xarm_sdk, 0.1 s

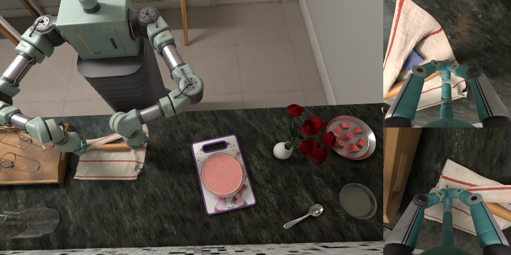R 506 -154 957, 0 0 -100, 3 100 0, 1, tips 0 -6 147, 7 6 147, -8 6 147. L 497 121 954, 0 0 -100, 3 100 0, 0, tips 0 6 146, 8 -4 146, -6 -5 147. Base. Camera 799 378 1899, -36 -2 -93, 6 100 -4
right.set_servo_cartesian([506.1, -154.3, 956.5, -180.0, -0.1, 178.3])
right.set_gripper_position(7)
right.move_thumb(0.0, -5.9, 147.2)
right.move_index(7.2, 6.1, 146.8)
right.move_middle(-8.3, 6.2, 147.1)
left.set_servo_cartesian([497.0, 120.6, 954.3, 179.9, -0.1, 178.0])
left.set_gripper_position(0)
left.move_thumb(0.0, 6.4, 146.4)
left.move_index(7.6, -4.4, 146.1)
left.move_middle(-5.6, -5.3, 147.4)
base.move(0.0, 0.0, 0.0)

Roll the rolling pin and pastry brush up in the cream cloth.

right.set_servo_cartesian([505.4, -154.2, 954.6, -179.9, -0.1, 178.3])
right.set_gripper_position(202)
right.move_thumb(0.0, 21.1, 128.5)
right.move_index(-23.1, -12.7, 120.2)
right.move_middle(24.0, -13.8, 119.3)
left.set_servo_cartesian([485.6, 120.4, 961.0, 179.9, -0.2, 172.0])
left.set_gripper_position(86)
left.move_thumb(0.0, 19.3, 147.4)
left.move_index(16.6, -10.4, 147.1)
left.move_middle(-15.6, -10.3, 147.4)
base.move(0.1, -0.1, 0.0)
